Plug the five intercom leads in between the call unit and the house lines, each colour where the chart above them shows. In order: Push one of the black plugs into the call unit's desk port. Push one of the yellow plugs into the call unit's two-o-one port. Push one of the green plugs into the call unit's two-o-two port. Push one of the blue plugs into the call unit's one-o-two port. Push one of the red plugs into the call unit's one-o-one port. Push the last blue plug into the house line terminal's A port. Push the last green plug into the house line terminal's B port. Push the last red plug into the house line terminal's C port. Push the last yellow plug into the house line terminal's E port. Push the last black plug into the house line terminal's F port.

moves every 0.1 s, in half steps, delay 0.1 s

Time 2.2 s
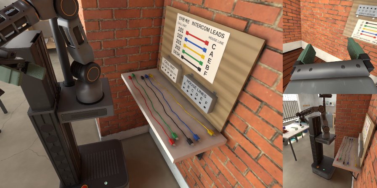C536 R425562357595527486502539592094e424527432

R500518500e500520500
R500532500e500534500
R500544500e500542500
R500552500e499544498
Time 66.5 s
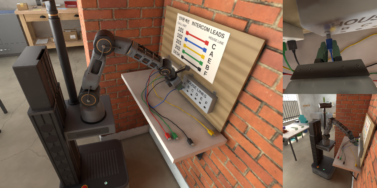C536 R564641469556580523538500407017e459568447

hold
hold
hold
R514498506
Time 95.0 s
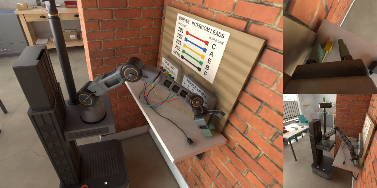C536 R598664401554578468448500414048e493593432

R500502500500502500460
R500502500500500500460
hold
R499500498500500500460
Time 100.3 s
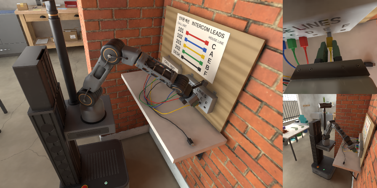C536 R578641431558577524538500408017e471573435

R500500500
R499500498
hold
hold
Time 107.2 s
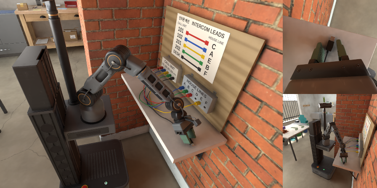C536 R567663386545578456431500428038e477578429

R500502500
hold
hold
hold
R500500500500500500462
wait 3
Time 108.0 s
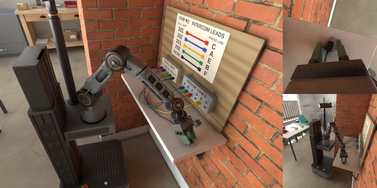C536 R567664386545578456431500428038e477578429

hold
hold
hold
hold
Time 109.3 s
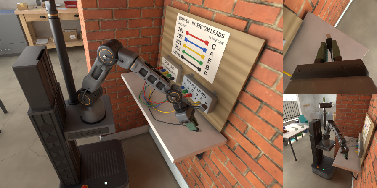C536 R570645394559578478465500406017e467572431

R519476555500438500500
R518478564502436499500
R514484573502436499500
R509492575500438500500
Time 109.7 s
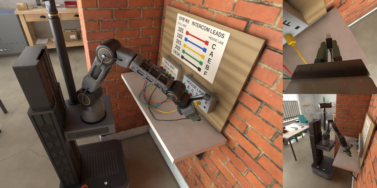C536 R574640407563578506509500400017e467572431

R506500567500444500500
R513506555500458500500
R528510542
R532508528
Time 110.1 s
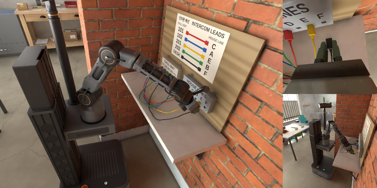C536 R577641419558578524538500408017e471574431

R521504512
R509502503
hold
hold
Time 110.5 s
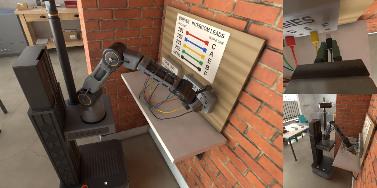C536 R580642421558577524538500408017e474576431

R500498500
hold
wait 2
R503496501501500502500
R507492502
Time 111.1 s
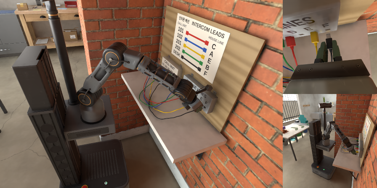C536 R580641421558578524538500407017e474576431

R512494505
R514498506
R517500507
R516500505
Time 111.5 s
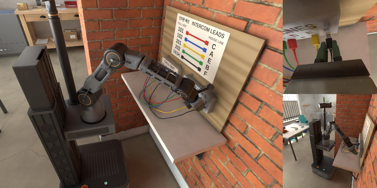C536 R582640422558578524538501407017e476577432

R510500505
hold
hold
hold
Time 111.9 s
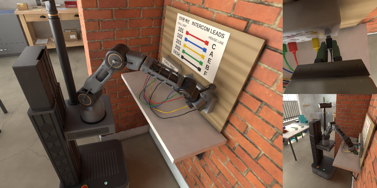C536 R584640423558578524538501407017e477578432

R512500505
R519500509
R524500511501500497500
R529500514
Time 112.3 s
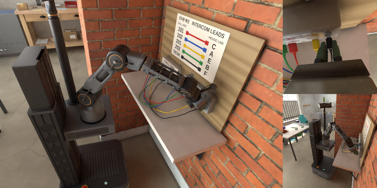C536 R586640423557579524538501407017e478579432

R523500512
hold
hold
R511500507
R503500503
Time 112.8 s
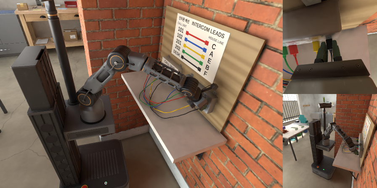C536 R586641423556579524538501407017e479579432

R499500503
R496500501
hold
R496498501
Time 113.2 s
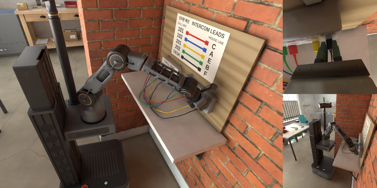C536 R586641423558578524538500407017e478578432

hold
hold
R498498501500500500500 B500500500
hold
hold
hold
R500500500
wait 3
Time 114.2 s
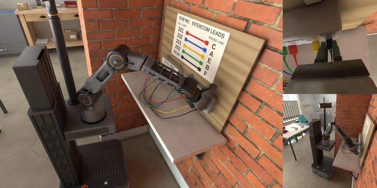C536 R586641423558578524538500407017e478578432

R500500500500500500515
hold
hold
hold
hold
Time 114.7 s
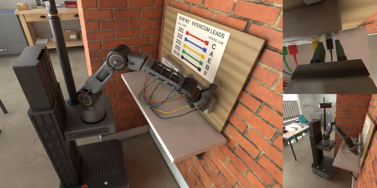C536 R586641423558578524538500407032e478578432

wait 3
R484480495
R465462488
R443450478
R431452473
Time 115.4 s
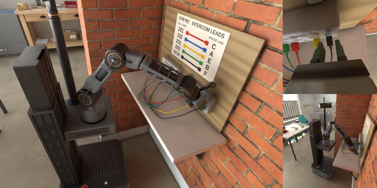C536 R581635422558578524538500407032e471574432

R424452469
R424456469
R431462473
R440470477501498502500
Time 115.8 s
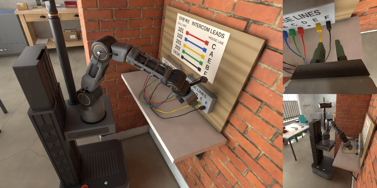C536 R565626415559577524537500407032e457568433

R454476481
R466482485
R481490493
R491496497
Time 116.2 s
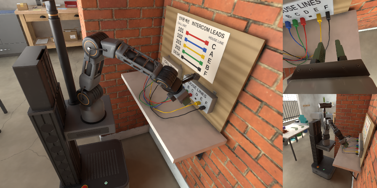C536 R556621411558578525538501408032e452566435

hold
hold
hold
hold
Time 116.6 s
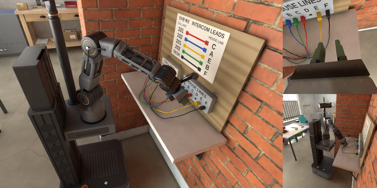C536 R555620411558578525538501408032e451566435

hold
hold
hold
hold
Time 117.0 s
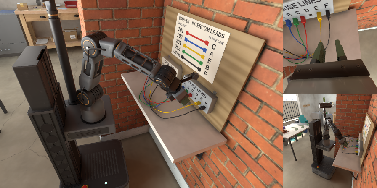C536 R555620411558578525538501408032e451566435

hold
hold
hold
hold
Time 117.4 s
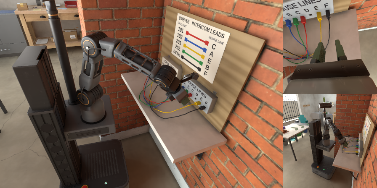C536 R555620411558578525538501408032e451566435

done
